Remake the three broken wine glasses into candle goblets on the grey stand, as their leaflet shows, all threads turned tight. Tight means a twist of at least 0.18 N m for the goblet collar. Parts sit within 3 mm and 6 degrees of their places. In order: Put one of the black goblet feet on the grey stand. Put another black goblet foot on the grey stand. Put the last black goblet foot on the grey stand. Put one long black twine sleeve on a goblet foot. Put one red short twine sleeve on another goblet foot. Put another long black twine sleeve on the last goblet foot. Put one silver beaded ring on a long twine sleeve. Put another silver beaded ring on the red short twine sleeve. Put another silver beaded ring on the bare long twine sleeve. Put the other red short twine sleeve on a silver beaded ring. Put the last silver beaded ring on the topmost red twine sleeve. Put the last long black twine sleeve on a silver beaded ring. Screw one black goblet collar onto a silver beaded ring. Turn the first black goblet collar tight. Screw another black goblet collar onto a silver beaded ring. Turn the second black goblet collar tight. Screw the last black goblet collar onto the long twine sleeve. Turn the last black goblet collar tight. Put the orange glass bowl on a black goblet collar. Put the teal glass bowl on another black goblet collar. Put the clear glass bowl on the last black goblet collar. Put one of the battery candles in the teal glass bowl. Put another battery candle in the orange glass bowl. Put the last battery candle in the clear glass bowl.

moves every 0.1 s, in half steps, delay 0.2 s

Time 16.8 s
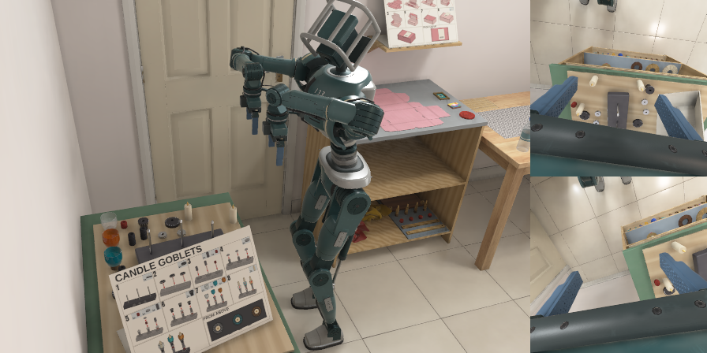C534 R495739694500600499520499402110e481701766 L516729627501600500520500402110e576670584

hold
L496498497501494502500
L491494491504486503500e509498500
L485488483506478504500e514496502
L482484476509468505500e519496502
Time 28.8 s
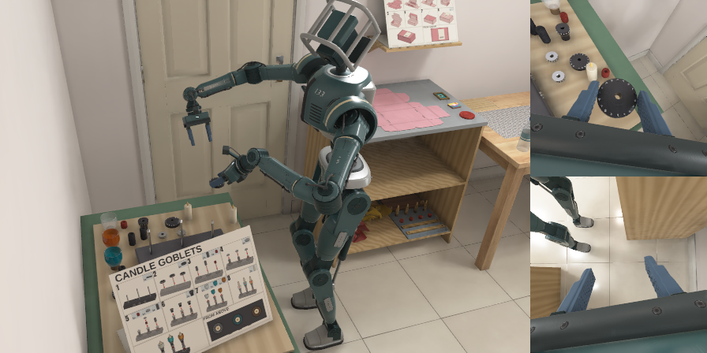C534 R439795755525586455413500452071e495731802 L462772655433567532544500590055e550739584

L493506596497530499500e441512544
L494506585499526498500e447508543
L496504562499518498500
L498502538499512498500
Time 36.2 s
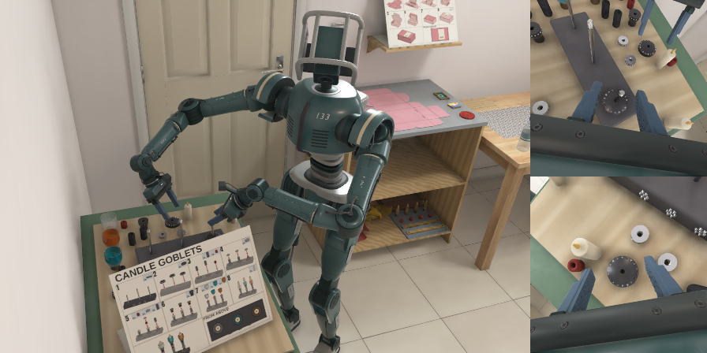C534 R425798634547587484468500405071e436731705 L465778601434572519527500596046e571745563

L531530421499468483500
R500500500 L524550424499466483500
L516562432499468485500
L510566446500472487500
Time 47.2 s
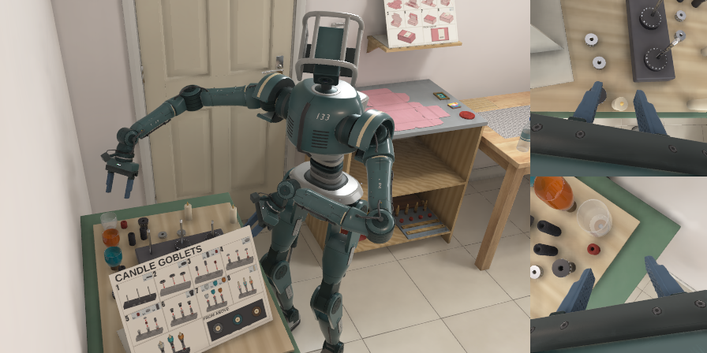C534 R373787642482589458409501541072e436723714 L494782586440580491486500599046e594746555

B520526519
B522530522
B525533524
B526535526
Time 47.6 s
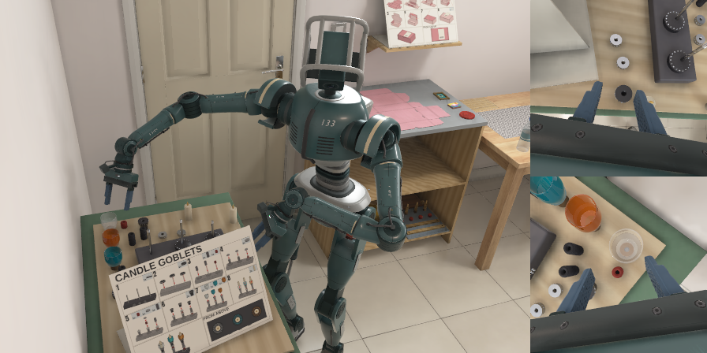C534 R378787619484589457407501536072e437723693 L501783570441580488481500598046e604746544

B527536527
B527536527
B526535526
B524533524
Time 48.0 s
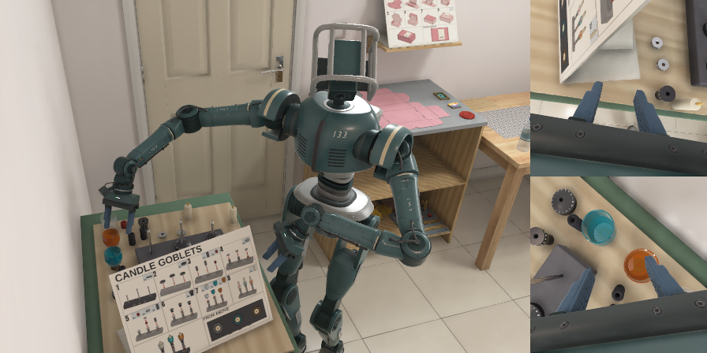C534 R386787589487589456404501529072e439723671 L512783549442580484474500597046e615746532

B523530522
B520526520
B517522517
B513518513
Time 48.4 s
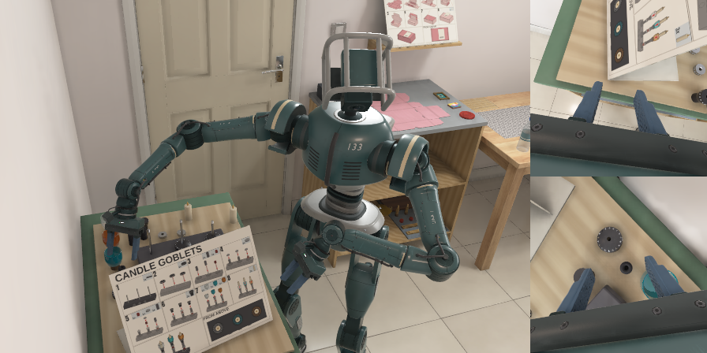C534 R398787555491589455402500521072e445723639 L527783526443580480466500594046e632746516

B509512509
B505506505
R499500503500500500500
hold
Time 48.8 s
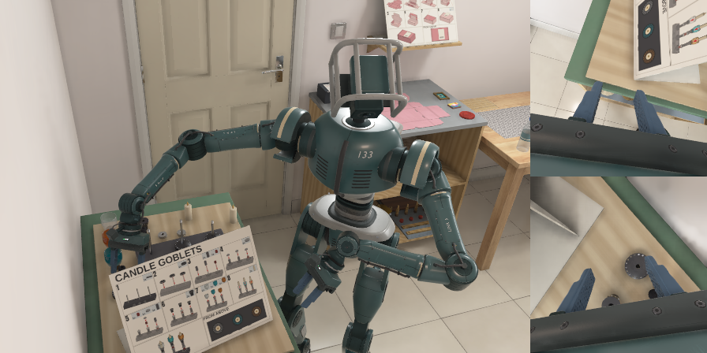C534 R405787541492589455402500518072e447723628 L535783516444580478463500593046e638746511

hold
hold
hold
hold
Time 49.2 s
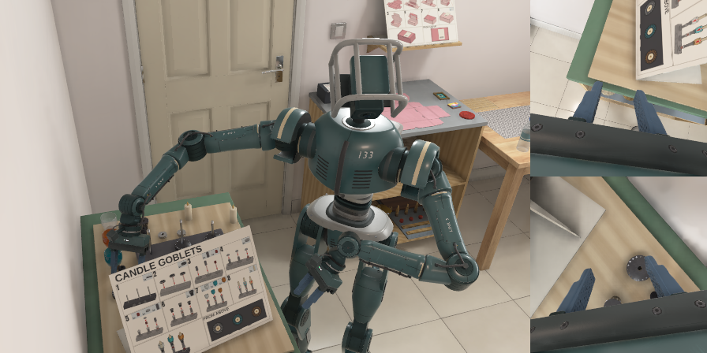C534 R404787541492589455402500518072e447723628 L534783516444580478463500593046e638746511

hold
R489514505498506501500
R478530510496512502500
R471540514495516503500
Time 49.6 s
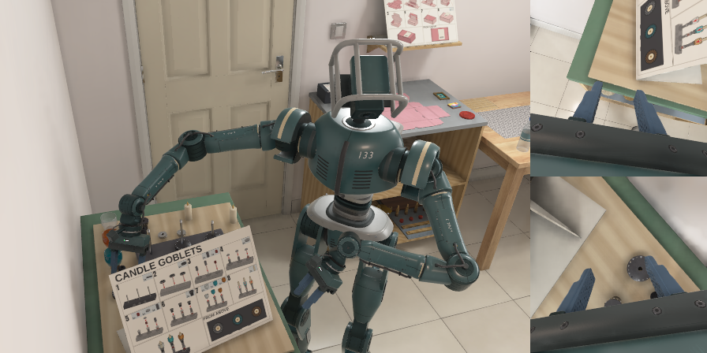C534 R404787541492589455402500518072e447723628 L534783516444580478462500593046e638746511

R468540513495516503500
R475534512496512502500
R484522508496508502500
R493510503498504501500
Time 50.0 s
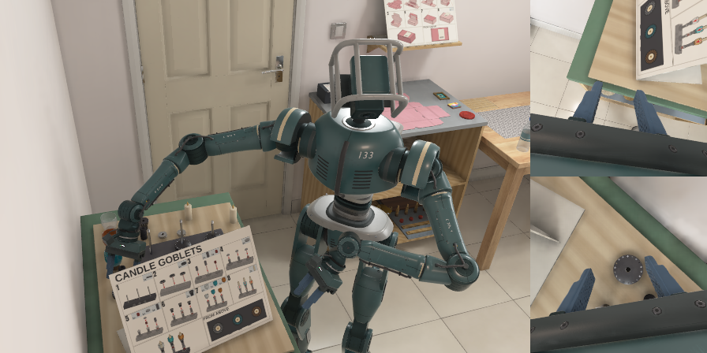C534 R398796544486587453404500529072e448726628 L534783516444580478462500593046e638746511

R498502501500502500500
hold
hold
R497520499
R496540497
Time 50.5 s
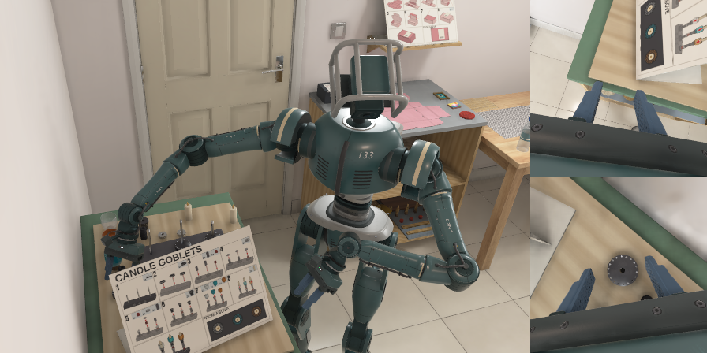C534 R396798544484587453405500532072e448727628 L534783516444580478462500593046e638746511

R498546496
R500542500
R499530503
R500518500
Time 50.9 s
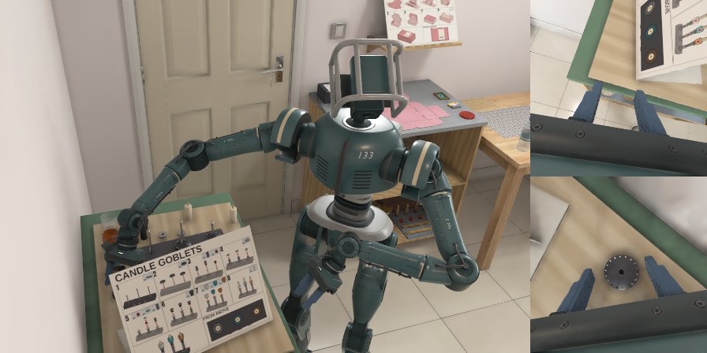C534 R396804544484587453405500532072e449731625 L534783516444580478462500593046e638746511

hold
R500502500
R498500501500500500473
hold
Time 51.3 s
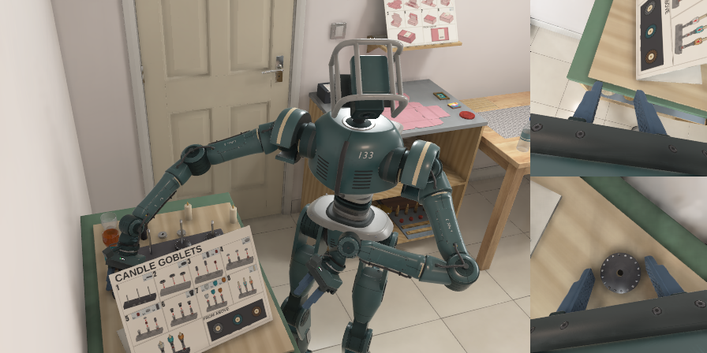C534 R396809544484587453405500532072e450733623 L534783516444580478462500593046e638746511

hold
hold
hold
hold
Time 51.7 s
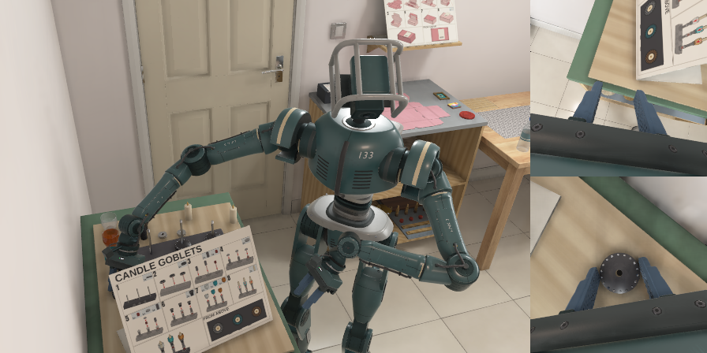C534 R396809544484587453405500532056e450733623 L534783516444580478462500593046e638746511

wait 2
R504478505
R508454512
R516434528
R524424542
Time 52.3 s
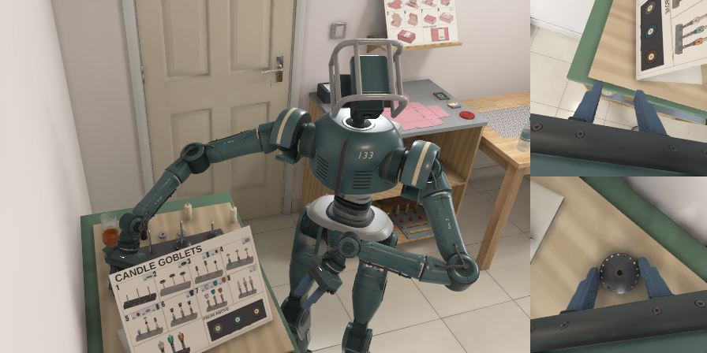C534 R396806545484587453405500532055e449732624 L534783516444580478462500593046e638746511

R529416551
R531412552
R534412552
R534416557
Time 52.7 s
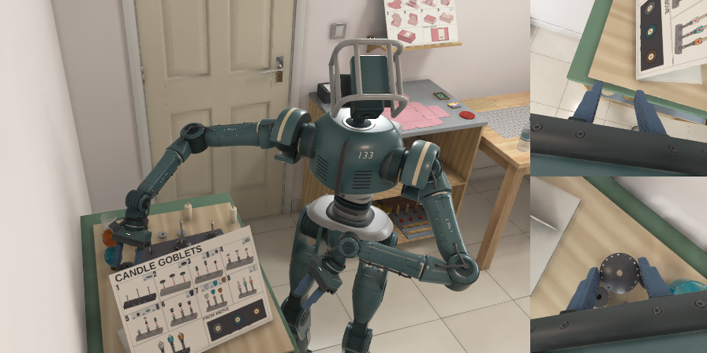C534 R403786555483586453405499532055e448720645 L534783516444580478463500593046e638746511

R534422566
R535432572
R535452578
R534470586
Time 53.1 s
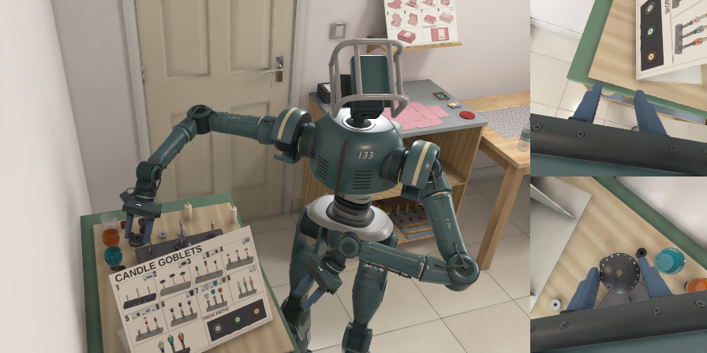C534 R409771568483586453405499532055e451714658 L534783516444580478463500593046e638746511

R529496584
R522514574e538486557
R514520553
R508514531499500498500
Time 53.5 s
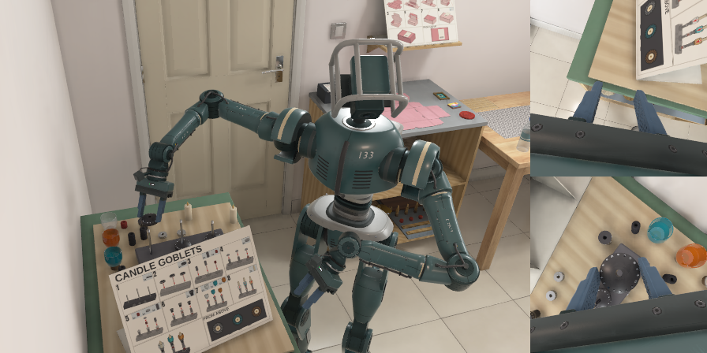C534 R416767586483587453405499532055e459708675 L534783516444580478463500593046e638746511

R505510515
hold
hold
hold
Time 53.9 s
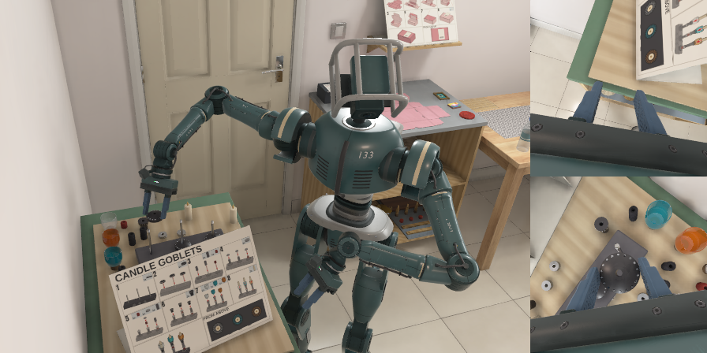C534 R418769592484587452405500532055e464706681 L534783516444580478462500593046e638746511

R487504473
R478508449
R480512450
R486512467
R493512486
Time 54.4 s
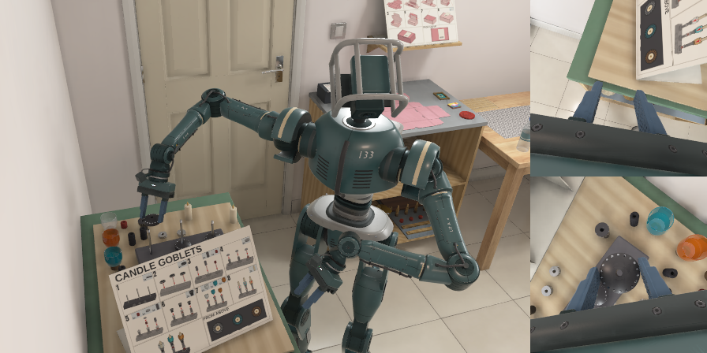C534 R415770586484587453405500532055e460708676 L534783516444580478462500593046e638746511

R498514496
R500516500
R500516500
R500512500
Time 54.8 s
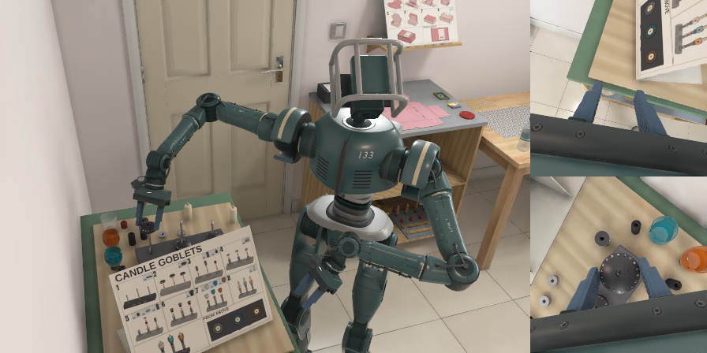C534 R413774582484587453405500532055e457709672 L534783516444580478462500593046e638746511

hold
hold
hold
R501522502
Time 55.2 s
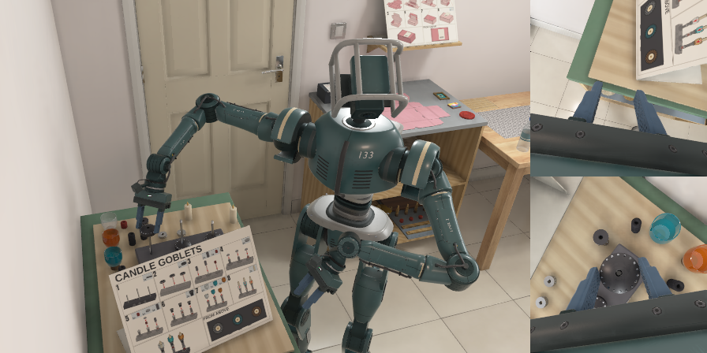C534 R413776582484587453405500532055e457709671 L534783516444580478462500593046e638746511

R501546502
R500556500
R498556501
R501556502
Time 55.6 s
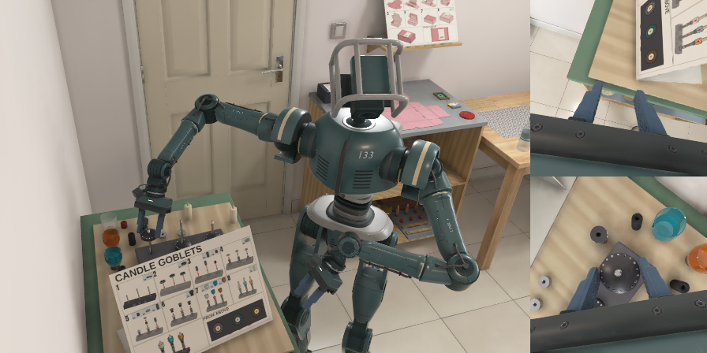C534 R413784582484587452405500532055e456710670 L534783516444580478462500593046e638746511

R501556502
R500554500
R500550500
R500534500
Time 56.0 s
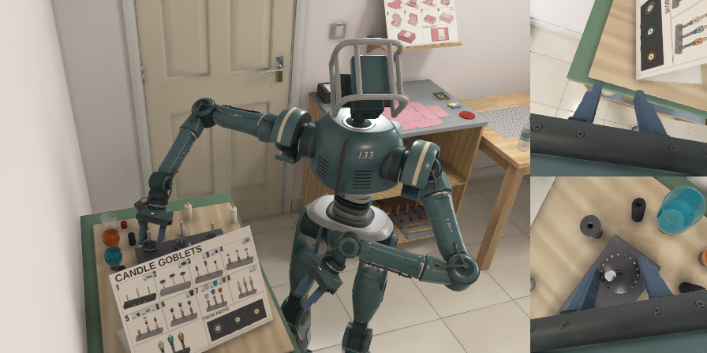C534 R414795582484587452405501532055e454712667 L534783516444580478462500593046e638746511

R499516503501500502514
hold
hold
hold
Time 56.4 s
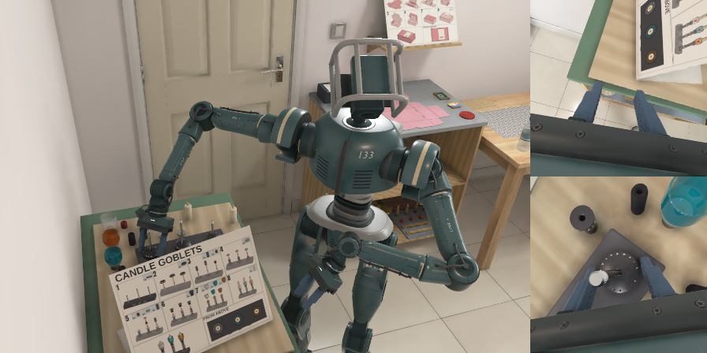C534 R413801582484586453405500532065e453714664 L534783516444580478462500593046e638746511

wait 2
R502472499
R502444499499500498500
R500418500
R499406498
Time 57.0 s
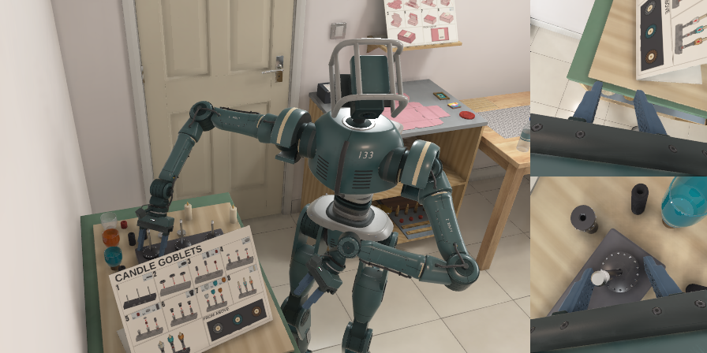C534 R414799582484587453405500532069e453713665 L534783516444580478462500593046e638746511

R496404497500502500500
R496416495500506500500
R491452491500518500500
R488488484500530500500
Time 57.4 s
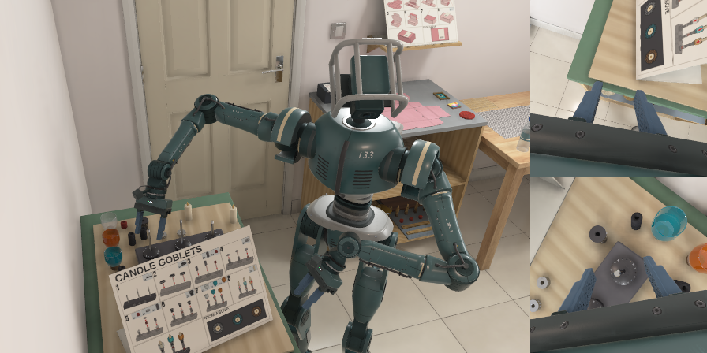C534 R413779581484586452405500533069e456709671 L534783516444580478462500593046e638746511

R484504481500536500500
R483506484500536500500
R483506484500536500500
R484508485500536500500
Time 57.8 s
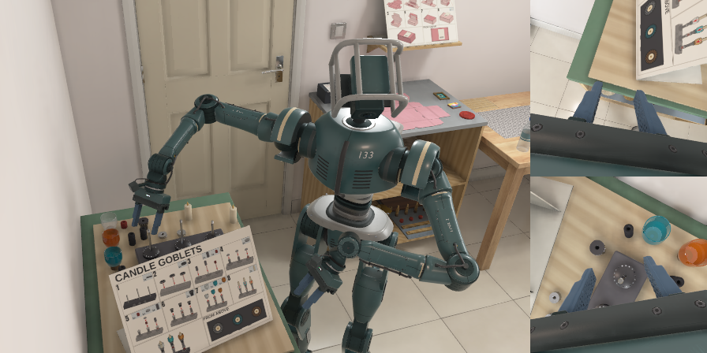C534 R411773579475587457414500551069e456710669 L534783516444580478462500593046e638746511

R484510485500536500500
R484510485501536502500
R485510487501536502500
R485510487500536500500
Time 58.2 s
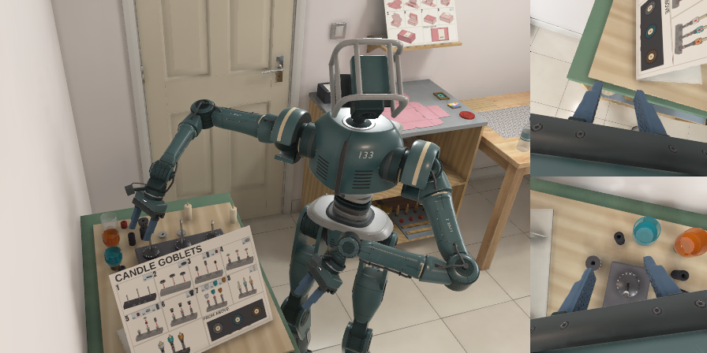C534 R407775575465587465431501572069e453712663 L534783516444580478462500593046e638746511

R485510487500536500500
R486512489500536500500e485508460
R488512488500536500500
R486510489499536503500
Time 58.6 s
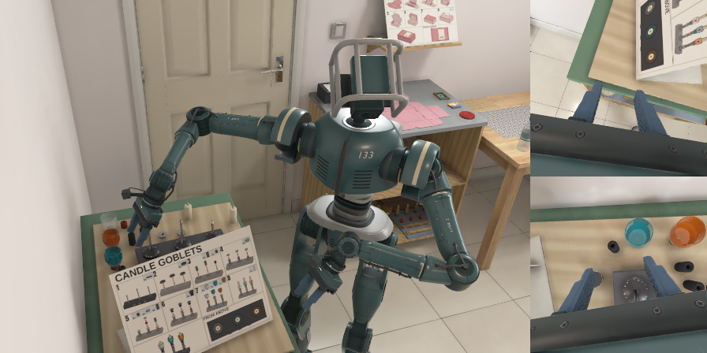C534 R404777572456587476453500588069e450716656 L534783516444580478462500593046e638746511

R489514490501536502500
R489514490500534500500
R487514491500534500500
R488514493500536500500
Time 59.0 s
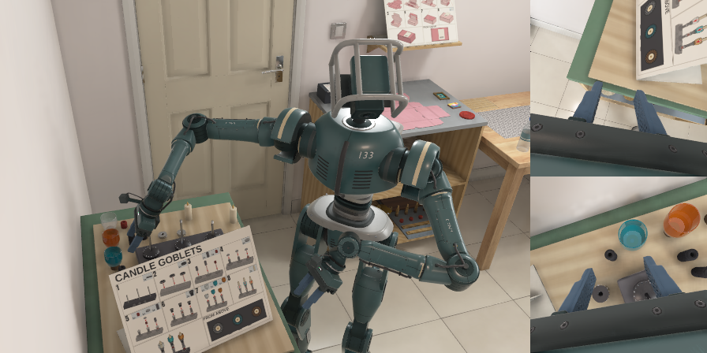C534 R401780570451587489479500598069e448718647 L534783516444580478462500593046e638746511

R489514492500536500500
R489514492501536502500
R489514492501536502500
R489514492500534500500
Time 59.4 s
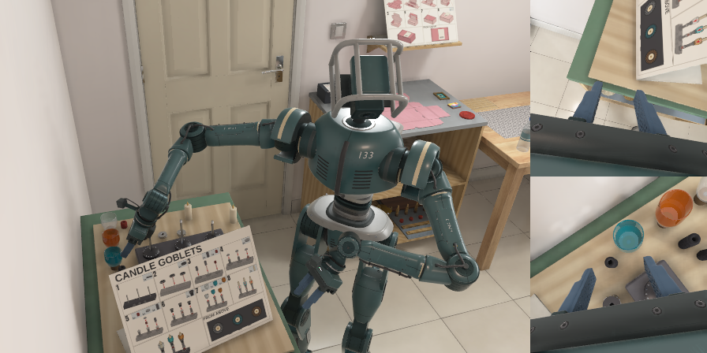C534 R398784568451587504510501600069e447722634 L534783516444580478462500593046e638746511

R489514492500534500500
R490516494500536500500
R490516494500536500500
R492516493501534502500
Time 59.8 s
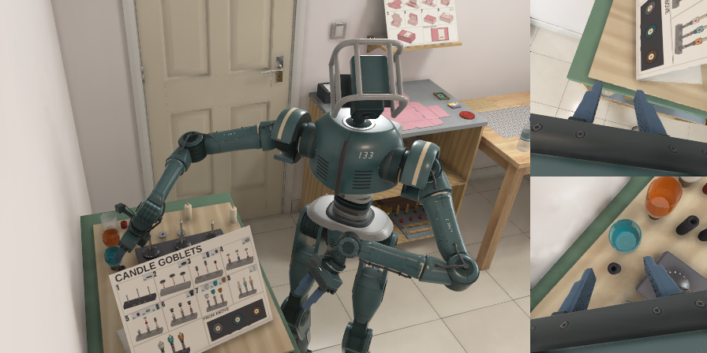C534 R396787566454587518536500593069e448725624 L534783516444580478462500593046e638746511

R492514493501532502500
R493512495500528500469
R496508495498520501500
R496506497499514503500
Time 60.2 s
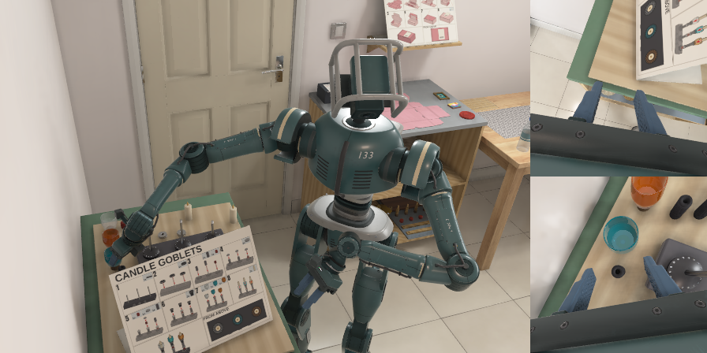C534 R394790565459587528557500582069e450727615 L534783516444580478462500593046e638746511

hold
hold
hold
hold
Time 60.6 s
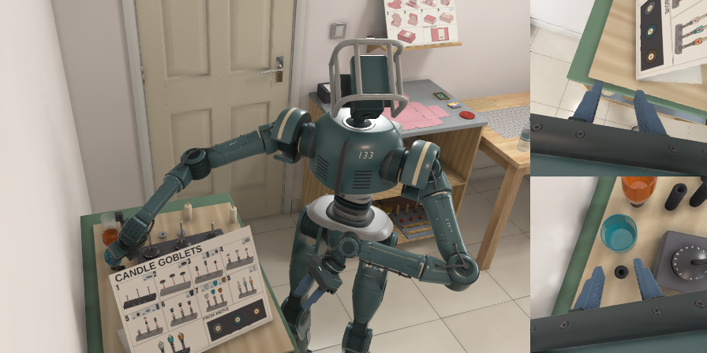C534 R393792564462587532566501575038e451728609 L534783516444580478462500593046e638746511

hold
R499522498
R497544499
R497552499
R500546500
